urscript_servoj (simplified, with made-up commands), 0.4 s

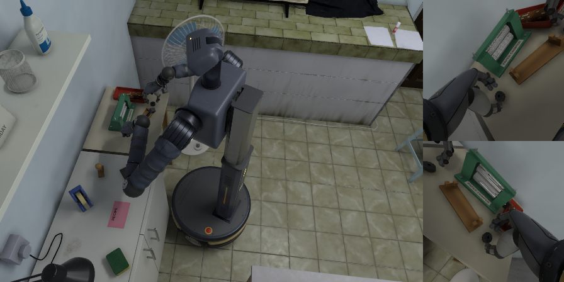R joints 27 43 -49 114 35 -63 23, 483 -141 40, 0 0 -100, 86 51 0, 38, tips 15 20 124, 24 73 125, 7 73 125, -10 41 66, -21 39 59. L joints 25 37 -57 124 9 -85 61, 434 115 41, -1 0 -100, -100 4 1, 38, tips 15 -21 124, 24 -73 126, 6 -73 125, -10 -40 66, -21 -39 59. Torso joints 727. Base. Camera -339 827 1418, 23 -52 -82, -89 -46 4
right: servoj([0.4752, 0.7529, -0.8477, 1.9867, 0.6075, -1.0920, 0.4092])
right: rq_move(155)
right: set_thumb([0.015, 0.020, 0.124])
right: set_index([0.024, 0.073, 0.125])
right: set_middle([0.007, 0.073, 0.125])
right: set_ring([-0.010, 0.041, 0.066])
right: set_little([-0.021, 0.039, 0.059])
left: servoj([0.4303, 0.6371, -0.9918, 2.1644, 0.1563, -1.4916, 1.0711])
left: rq_move(155)
left: set_thumb([0.015, -0.021, 0.124])
left: set_index([0.024, -0.073, 0.126])
left: set_middle([0.006, -0.073, 0.125])
left: set_ring([-0.010, -0.040, 0.066])
left: set_little([-0.021, -0.039, 0.059])
set_torso([0.727])
set_base([0.000, 0.000, 0.0000])

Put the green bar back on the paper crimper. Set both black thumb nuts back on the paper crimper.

right: servoj([0.4451, 0.7402, -0.8604, 1.9444, 0.5764, -1.0412, 0.3990])
right: rq_move(178)
right: set_thumb([0.015, 0.024, 0.124])
right: set_index([0.024, 0.067, 0.125])
right: set_middle([0.007, 0.069, 0.125])
right: set_ring([-0.010, 0.040, 0.066])
left: servoj([0.4025, 0.6343, -1.0050, 2.1201, 0.1225, -1.4361, 1.0775])
left: rq_move(185)
left: set_thumb([0.015, -0.027, 0.124])
left: set_index([0.024, -0.066, 0.126])
left: set_middle([0.006, -0.068, 0.125])
